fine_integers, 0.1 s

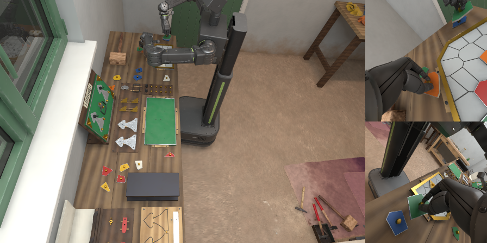R 362 -265 78, 0 0 -100, -43 90 0, 1, tips 14 29 105, 14 48 106, 6 37 54, -8 36 48, -18 35 44. L 495 -69 58, -1 2 -100, -43 90 2, 1, tips 13 -29 105, 14 -48 106, 6 -37 57, -8 -35 50, -18 -34 45. Base. Camera 205 1384 1251, -4 -58 -81, -99 -10 11
36171,-26532,7779,-6880,30639,42,62,1378,2946,10511,1393,4822,10617,575,3713,5423,-831,3592,4804,-1793,3510,4376,49468,-6921,5824,6898,-30632,-315,81,1285,-2925,10480,1368,-4830,10606,550,-3703,5681,-841,-3456,5012,-1820,-3411,4536,0,0,0

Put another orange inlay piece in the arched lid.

36179,-26505,7751,-6883,30642,7,1,1449,3938,10215,1523,3832,10292,571,3712,5491,-837,3607,4779,-1763,3512,4374,46870,-9463,5922,-2012,-31347,-28,0,1380,-3744,10234,1468,-3966,10299,550,-3702,5578,-841,-3556,4912,-1820,-3411,4436,0,0,0
